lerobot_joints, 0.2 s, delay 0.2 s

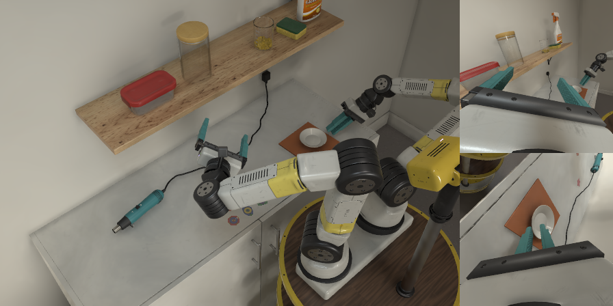R joints -76 -57 -98 121 -28 45 17, 457 -320 67, 35 61 -71, 36 62 70, 20. L joints 34 -17 -18 125 72 90 38, 412 240 458, 69 -72 -10, -68 -59 -43, 110. Camera -388 847 1444, 54 -42 -73, -64 -77 -4
{"right_j1.pos": -75.6, "right_j2.pos": -57.1, "right_j3.pos": -98.1, "right_j4.pos": 121.4, "right_j5.pos": -28.1, "right_j6.pos": 45.5, "right_j7.pos": 16.9, "right_grip.pos": 18, "left_j1.pos": 34.1, "left_j2.pos": -16.6, "left_j3.pos": -17.7, "left_j4.pos": 125.1, "left_j5.pos": 72.0, "left_j6.pos": 90.2, "left_j7.pos": 38.1, "left_grip.pos": 100}

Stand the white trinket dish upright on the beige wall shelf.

{"right_j1.pos": -77.3, "right_j2.pos": -58.1, "right_j3.pos": -100.3, "right_j4.pos": 120.8, "right_j5.pos": -29.3, "right_j6.pos": 44.3, "right_j7.pos": 16.6, "right_grip.pos": 18, "left_j1.pos": 34.0, "left_j2.pos": -16.6, "left_j3.pos": -17.6, "left_j4.pos": 125.1, "left_j5.pos": 72.0, "left_j6.pos": 90.2, "left_j7.pos": 38.1, "left_grip.pos": 100}
